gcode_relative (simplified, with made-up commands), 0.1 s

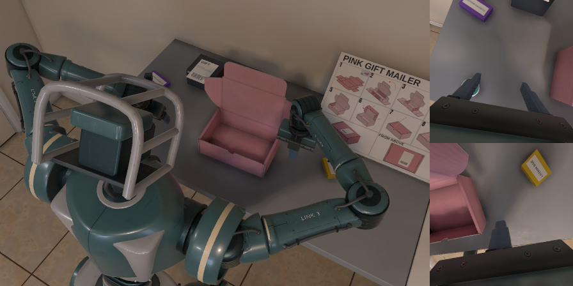R 466 -260 990, 0 1 -100, 1 -100 -1, 0. L 436 216 957, 41 6 -91, 4 -100 -5, 86. Base. Camera -262 -360 1964, 54 27 -80, 45 -90 0

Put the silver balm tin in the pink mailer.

T1 G91 G1 X-5.6 Y-18.0 Z1.1 A0.0 B0.0 C0.0 S0.3
T2 G91 G1 X-8.4 Y19.5 Z-2.9 A-0.6 B1.7 C-0.2 S85.7
